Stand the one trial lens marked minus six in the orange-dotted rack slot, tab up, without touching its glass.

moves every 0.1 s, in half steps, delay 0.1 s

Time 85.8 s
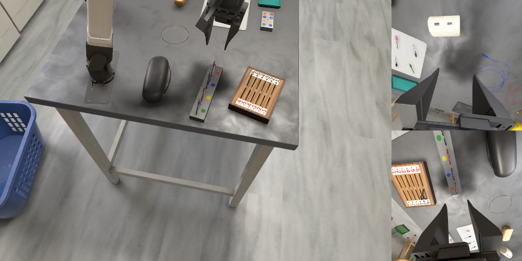C560 R519628387498600501405498530045 L525631532500600498500502600075

hold
hold
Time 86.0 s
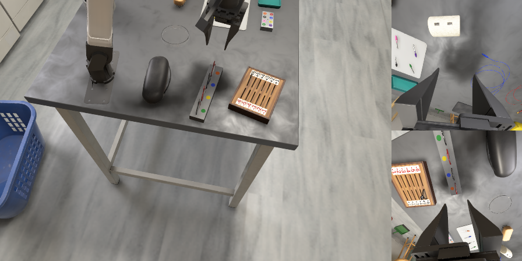C560 R519628387498600501405498530045 L525631532500600498500502600075

hold
hold
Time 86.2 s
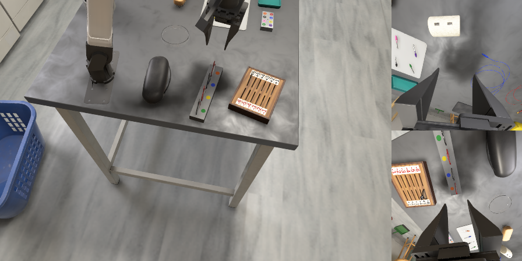C560 R519628387498600500405498530045 L525631532500600498500502600075

done
